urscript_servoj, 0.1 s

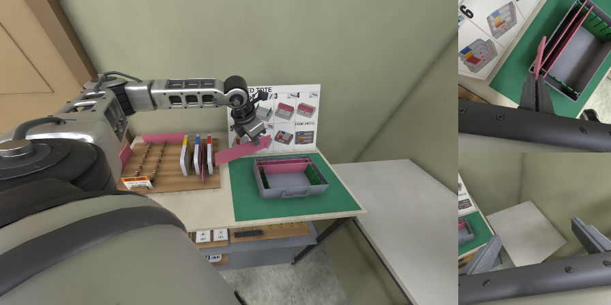R joints 19 110 36 117 -77 76 9, 377 -330 559, 87 4 -50, 27 -88 40, 110. L joints 77 67 -80 113 -106 68 27, 478 267 163, 39 -15 -91, -35 -94 0, 2. Torso joints 445. Base. Head 42 43. Camera 102 55 502, 55 49 -68, 67 -75 0
servoj([0.3350, 1.9267, 0.6259, 2.0350, -1.3471, 1.3203, 0.1603]) # right
rq_move(0) # right
servoj([1.3513, 1.1736, -1.3924, 1.9779, -1.8492, 1.1948, 0.4734]) # left
rq_move(251) # left
set_torso([0.445])
set_base([0.000, 0.000, 0.0000])
set_head([0.7292, 0.7490])

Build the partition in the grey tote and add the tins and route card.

servoj([0.3352, 1.9254, 0.6256, 2.0347, -1.3471, 1.3202, 0.1593]) # right
servoj([1.3467, 1.0071, -1.3906, 1.8615, -1.8472, 1.1864, 0.3917]) # left
rq_move(255) # left
set_base([0.000, 0.000, 0.0001])
set_head([0.7264, 0.7486])
